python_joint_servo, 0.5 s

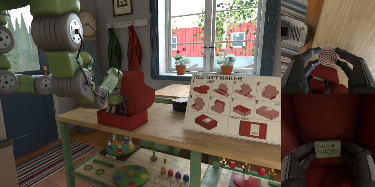R joints -20 18 31 59 50 -135 -106, 572 -20 18, 0 0 -100, -100 5 0, 65, tips 18 -42 146, 18 39 146, -18 41 146, -18 -41 147. L joints -3 -1 66 52 68 -158 -90, 554 176 109, 1 0 -100, 95 33 1, 34, tips 19 24 147, 18 -26 146, -18 -28 147, -18 27 147. Torso joints 717. Base. Camera -316 -735 403, 83 51 -21, 52 -86 -3
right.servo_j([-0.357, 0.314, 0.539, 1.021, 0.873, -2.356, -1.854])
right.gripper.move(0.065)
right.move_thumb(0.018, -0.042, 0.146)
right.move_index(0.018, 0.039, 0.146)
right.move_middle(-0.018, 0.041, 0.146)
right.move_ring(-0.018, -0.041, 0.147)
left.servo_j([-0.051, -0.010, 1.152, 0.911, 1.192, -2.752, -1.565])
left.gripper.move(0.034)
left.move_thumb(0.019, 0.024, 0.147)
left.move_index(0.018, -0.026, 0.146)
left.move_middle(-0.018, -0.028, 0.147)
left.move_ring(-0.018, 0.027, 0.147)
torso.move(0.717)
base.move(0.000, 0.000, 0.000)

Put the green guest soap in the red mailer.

right.servo_j([-0.356, 0.304, 0.550, 1.027, 0.880, -2.366, -1.848])
right.gripper.move(0.051)
right.move_thumb(0.018, -0.040, 0.146)
right.move_index(0.018, 0.036, 0.147)
right.move_middle(-0.018, 0.038, 0.147)
right.move_ring(-0.018, -0.037, 0.147)
left.gripper.move(0.020)
left.move_thumb(0.018, 0.015, 0.144)
left.move_index(0.018, -0.014, 0.143)
left.move_middle(-0.018, -0.013, 0.143)
left.move_ring(-0.018, 0.012, 0.143)
